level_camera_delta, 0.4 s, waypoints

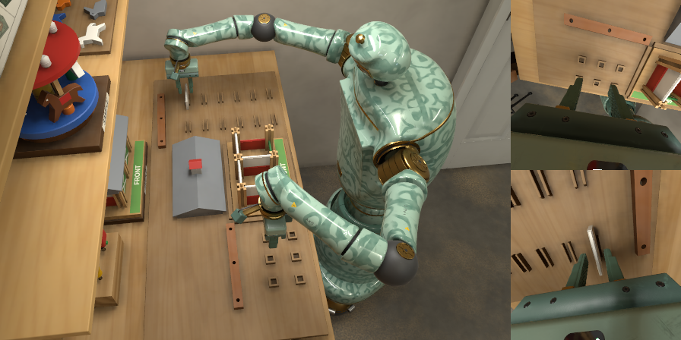R -259 1118 1213, 0 100 0, -99 0 -11, 30. L 38 989 543, -1 100 0, -11 0 99, 46. Base. Camera 1193, 0 80 60, 100 0 0

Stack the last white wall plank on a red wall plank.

R500519500500500501500 L499500501500500500500 B500500500
